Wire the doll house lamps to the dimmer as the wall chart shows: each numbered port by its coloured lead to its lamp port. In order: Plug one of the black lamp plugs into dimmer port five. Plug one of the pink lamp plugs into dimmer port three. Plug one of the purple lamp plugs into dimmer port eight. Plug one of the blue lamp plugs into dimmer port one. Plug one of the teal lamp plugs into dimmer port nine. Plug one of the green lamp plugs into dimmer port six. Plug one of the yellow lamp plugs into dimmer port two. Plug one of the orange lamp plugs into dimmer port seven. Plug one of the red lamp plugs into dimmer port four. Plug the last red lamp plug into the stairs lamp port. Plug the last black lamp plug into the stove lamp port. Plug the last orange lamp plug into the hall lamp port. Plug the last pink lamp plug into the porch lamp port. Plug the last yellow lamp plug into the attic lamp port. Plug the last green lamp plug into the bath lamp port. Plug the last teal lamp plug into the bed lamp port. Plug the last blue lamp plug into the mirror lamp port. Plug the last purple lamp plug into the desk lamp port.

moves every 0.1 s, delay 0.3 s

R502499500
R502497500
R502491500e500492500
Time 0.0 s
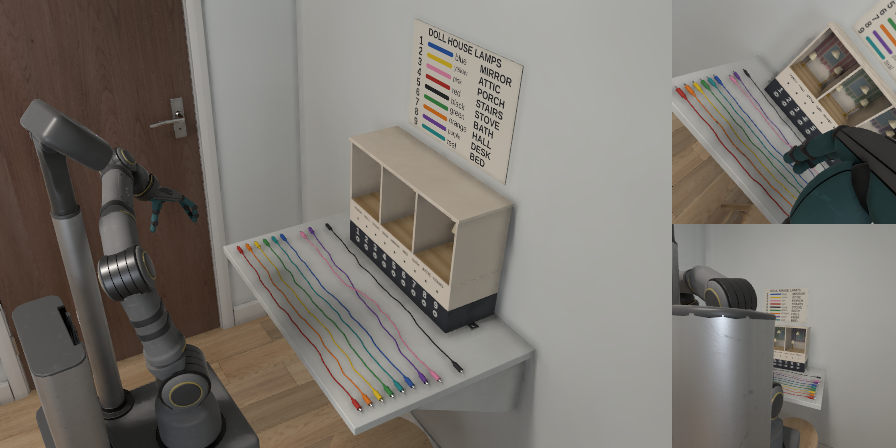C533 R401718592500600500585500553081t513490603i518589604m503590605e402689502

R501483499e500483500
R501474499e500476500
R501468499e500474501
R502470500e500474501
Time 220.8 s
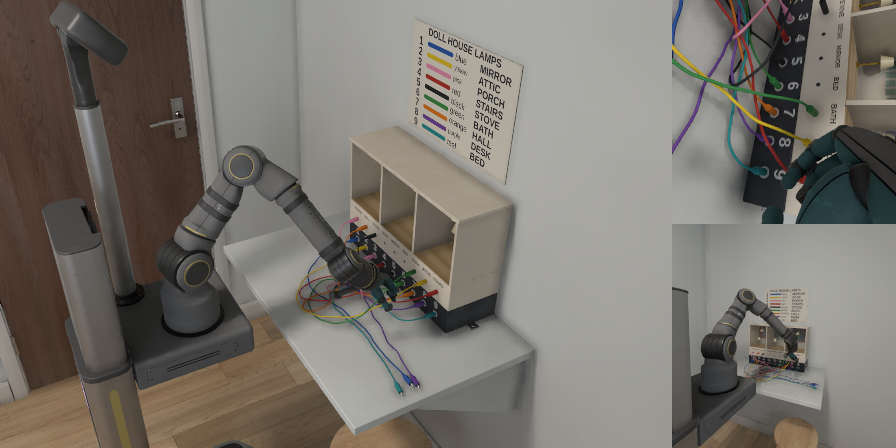C533 R533767570553581476537504593009t515524591i515555592m505537562e448676585

R496508469503522495500
R496509469503522496500
R498510469504522496500
R499512469504522496500
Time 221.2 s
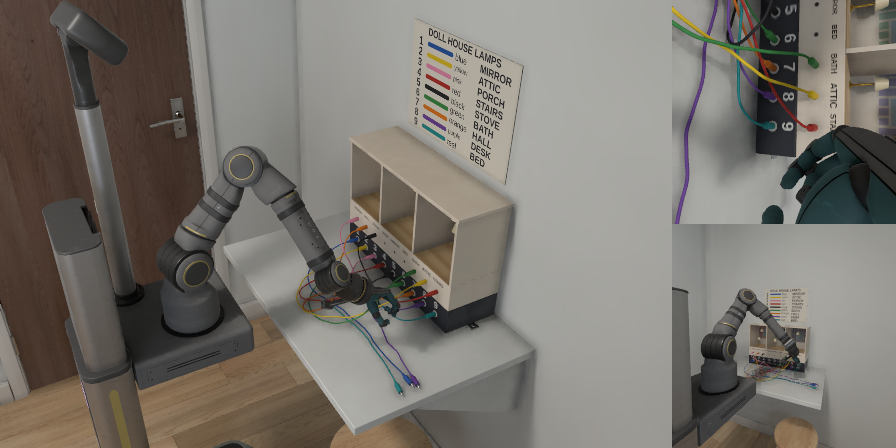C533 R532770559550580466560497580009t515524591i515555592m505537562e449677584

R501515468503521495500e515518511
R503519468503522495500e519523512
R507524467503522495500e524530511
R510528468504521496500e526534508
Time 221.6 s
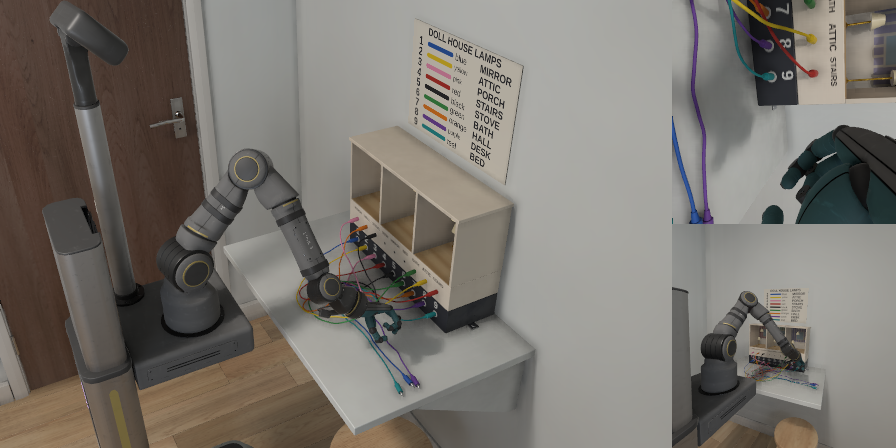C533 R531775546543579456581489558009t515524591i515555592m505537562e453680586

R512530471503519496500e526536505
R511528476503516497500e522532503
R508519485
hold
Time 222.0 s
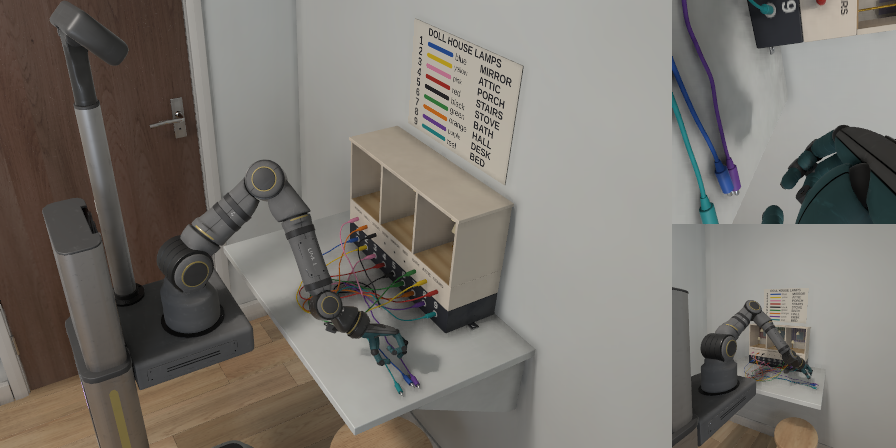C533 R533783536535579451591483538009t515524591i515555592m505537562e461691589

R501502498500501499500
hold
hold
hold
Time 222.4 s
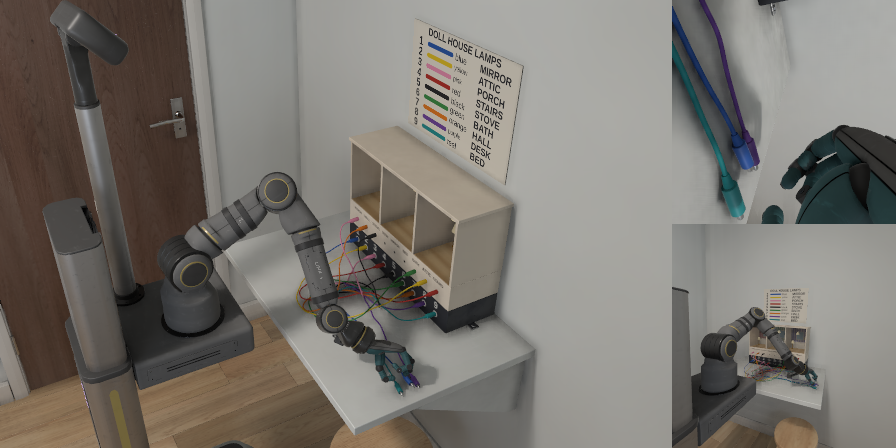C533 R535788532533580449593481530009t515524591i515555592m505537562e465697589

R500510503
R499519505
R497523504500500501500
R495519501499500502500
R493512498498500506500
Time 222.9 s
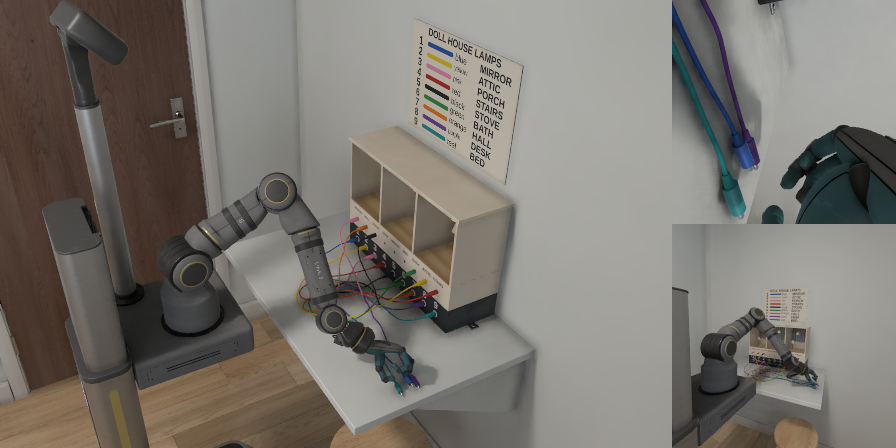C533 R535791533533579449593481530009t515524591i515555592m505537562e466699590

R492507497496500511500
R493505497496500513500
R495505498496500513500
R497503499497500509500
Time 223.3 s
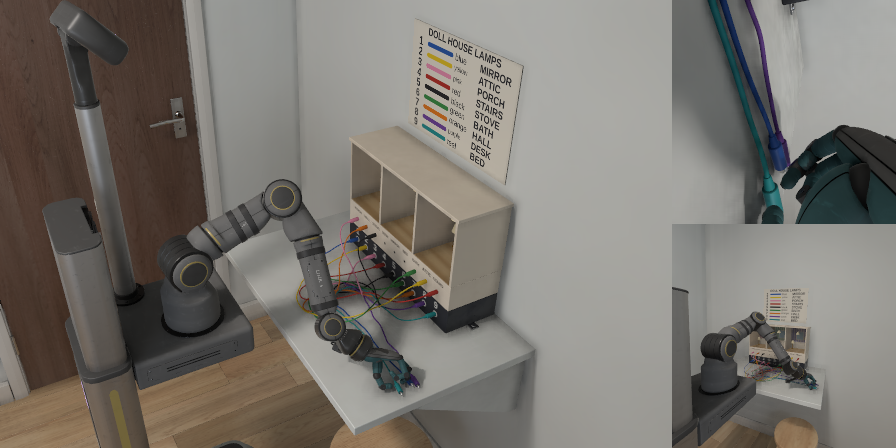C533 R533796533530580448594485530009t515524591i515555592m505537562e467702590

hold
hold
Ri500499500
hold
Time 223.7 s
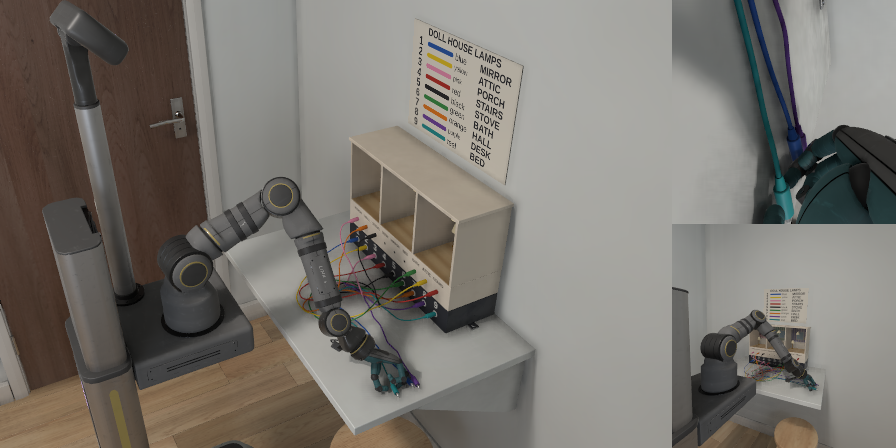C533 R531797532519581444595499531008t514525590i515555591m505537563e466699589

Rt500501500i500497500
Rt500504500i500495500
hold
Ri500495500
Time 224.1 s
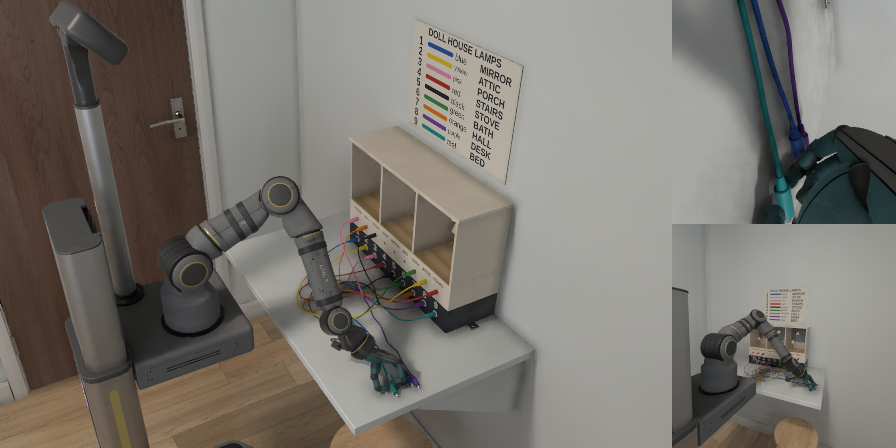C533 R531797532518581444595500531008t515525590i515555591m505537563e466699589

Ri500495500
hold
Rt500499499i500498499
Rt501507496i502492495m500500498
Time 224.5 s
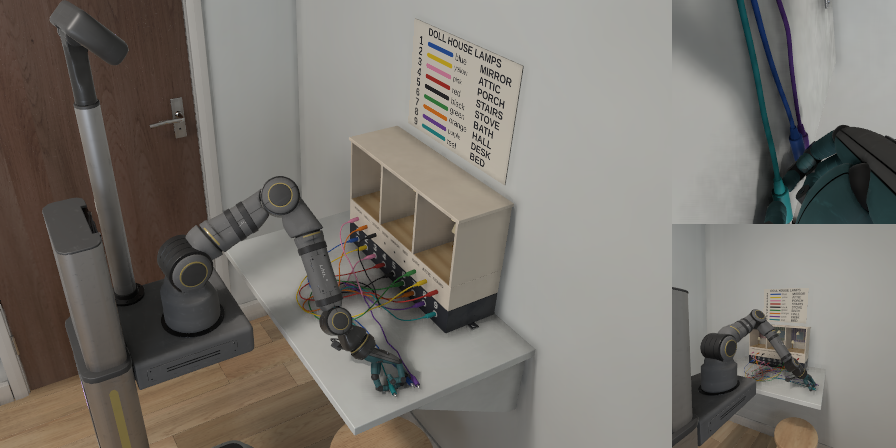C533 R531797532518581444595500531003t514528590i515551591m505537563e466699589

Rt502513492i503487491m500500497
Rt502515492i503486492
R500499501t502516491i503485491m500500497
R501487503500497500500m500500497
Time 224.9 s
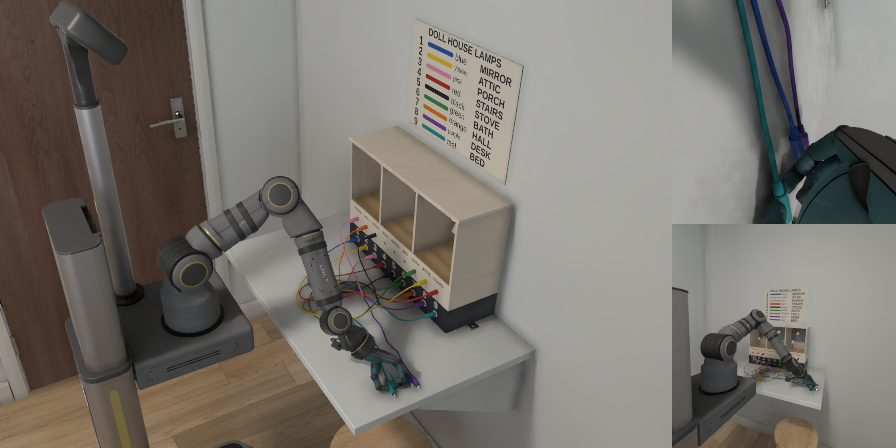C533 R531797532518581444595500531002t515528589i516549591m505537562e466699589

R502473507501494501500t502515492i503486492
R503462515501488502500t501511495i502490495m500500497
R503459523501482503500t501507497i501493497
R502462529501478503500t501508496i501492496m500500497
